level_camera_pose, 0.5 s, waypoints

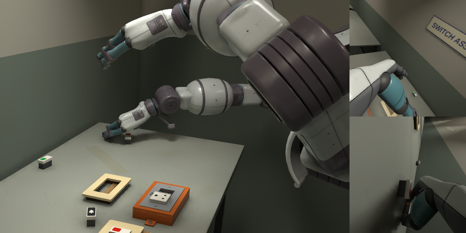R -204 551 1581, -69 59 43, -54 -2 -84, 22, tips 21 27 153, 23 86 154, 9 53 89. L -105 156 1086, -38 55 74, 77 -26 59, 119, tips 21 14 152, 30 -130 154, 6 -130 154. Base. Camera 1420, 2 28 96, 100 -7 0
R449638645431559543446498416022t500500500i500500500m500500500 L474539522462555574577474559119t500500500i500500500m500500500 B500500500

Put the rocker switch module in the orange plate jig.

R449631645431559543446498416007t503528492i504472492m500500493
